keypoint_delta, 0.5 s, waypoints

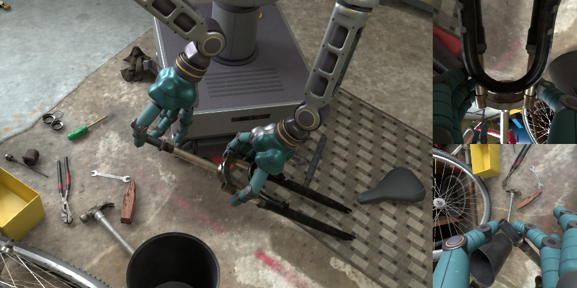R -129 1026 880, -46 86 -24, 52 48 71, 28, tips 0 -27 229, 37 125 232, 0 29 234, -37 129 230. L 148 1178 865, -47 88 2, -5 0 -100, 123, tips 0 81 232, 37 -70 235, 0 -70 235, -37 -75 234. Camera 1402, 5 76 65, 100 -7 0

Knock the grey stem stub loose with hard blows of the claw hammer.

R510505499500502505497498497t500499499i500500500m500500500r500500500 L505498499503501515499500485t500476500i500512500m500512500r500513500
